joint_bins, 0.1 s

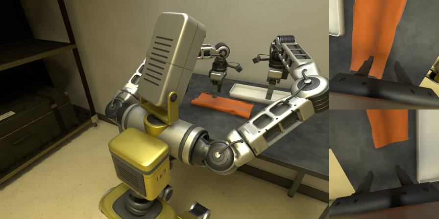R joints 131 34 -116 70 -58 101 -66, 499 -245 145, 0 1 -100, 99 12 0, 62. L joints 124 2 -108 64 -53 91 -27, 473 -19 96, 0 0 -100, -99 -11 0, 58. Torso joints 223. Base. Camera -356 -347 554, 66 53 -54, 60 -80 -5

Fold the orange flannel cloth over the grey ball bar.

128 128 128 128 128 128 128 144 127 128 128 129 127 127 128 135 128 128 128 128
